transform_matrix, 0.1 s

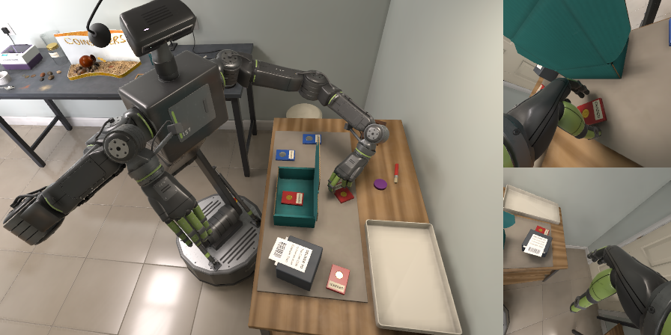R 413 -268 1175, 0 0 -100, 100 0 0, 96, tips 15 -12 123, 21 106 124, 4 106 125, -13 107 122, -28 104 102. L 526 267 850, 0 -1 -100, 24 97 -1, 76, tips 15 -1 124, 24 -92 126, 7 -93 125, -10 -40 65, -22 -39 59. Base. Camera 797 -395 1764, -49 43 -76, 73 67 -9
right matrix: 0.000 1.000 -0.001 0.413 1.000 0.000 0.001 -0.268 0.001 -0.001 -1.000 1.175; gripper: 0.096; thumb: 0.015 -0.012 0.123; index: 0.021 0.106 0.124; middle: 0.004 0.106 0.125; ring: -0.013 0.107 0.122; little: -0.028 0.104 0.102
left matrix: -0.972 0.236 0.000 0.526 0.236 0.972 -0.011 0.267 -0.003 -0.010 -1.000 0.850; gripper: 0.076; thumb: 0.015 -0.001 0.124; index: 0.024 -0.092 0.126; middle: 0.007 -0.093 0.125; ring: -0.010 -0.040 0.065; little: -0.022 -0.039 0.059
base: 0.000 0.000 0.000

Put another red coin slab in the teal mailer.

right matrix: 0.000 1.000 -0.001 0.413 1.000 0.000 0.000 -0.268 0.000 -0.001 -1.000 1.175
left matrix: -0.969 0.248 0.004 0.530 0.248 0.969 -0.001 0.259 -0.004 0.000 -1.000 0.842; thumb: 0.015 -0.002 0.124; middle: 0.006 -0.093 0.125; ring: -0.010 -0.041 0.066
